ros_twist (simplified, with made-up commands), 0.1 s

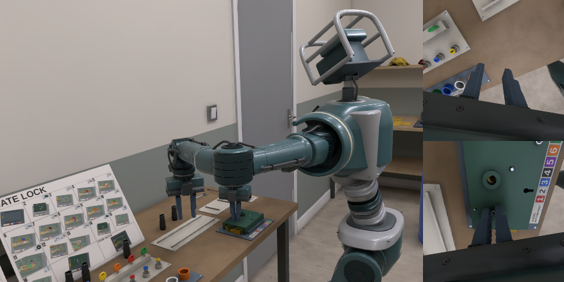R 382 135 42, 1 1 -100, -97 -25 -1, 8. L 399 388 147, 1 -1 -100, -64 -77 0, 30. Base. Camera -288 1181 595, 58 -79 -21, -81 -58 -5

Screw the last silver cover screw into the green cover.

right_twist: {linear: {x: 0.000, y: 0.000, z: 0.000}, angular: {x: 0.00, y: 0.00, z: 0.00}}
right_gripper: {position: 0.000}
left_twist: {linear: {x: 0.000, y: 0.000, z: 0.000}, angular: {x: 0.00, y: 0.00, z: 0.00}}
left_gripper: {position: 0.030}
cmd_vel: {linear: {x: 0.000, y: 0.000}, angular: {z: 0.00}}
